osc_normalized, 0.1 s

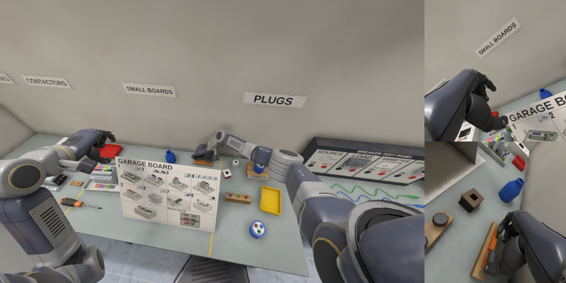R 596 -27 21, 0 0 -100, 29 96 0, 24, tips 17 20 106, 17 74 108, 6 44 74, -10 40 66, -22 39 60. L 467 284 347, 38 -5 -92, -91 14 -39, 38, tips 15 -11 124, 15 -83 126, 7 -44 74, -10 -40 66, -21 -39 59. Base. Camera 112 -11 725, 66 -10 -74, -15 -99 0

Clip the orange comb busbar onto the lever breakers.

[-0.002, -0.001, -0.007, 0.000, 0.000, 0.000, 0.50, 0.000, 0.000, 0.000, 0.000, 0.000, 0.000, 0.000, 0.000, 0.000, 0.000, 0.000, 0.000, 0.000, 0.000, 0.000, 0.000, 0.000, 0.000, 0.000, 0.000, 0.000, 0.21, 0.000, 0.000, 0.000, 0.000, 0.000, 0.000, 0.000, 0.000, 0.000, 0.000, 0.000, 0.000, 0.000, 0.000, 0.000, 0.000, 0.000, 0.000]
